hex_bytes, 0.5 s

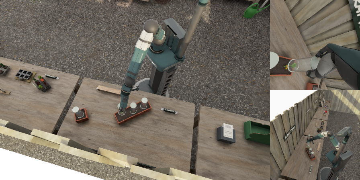R -82 1092 418, -34 94 3, -8 0 -100, 31, tips 15 14 124, 15 76 125, 6 45 64. Base. Camera 1376, 2 89 46, 100 -2 0

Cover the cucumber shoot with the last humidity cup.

93D803B5D800800800D41800800800800800800800800800800800800
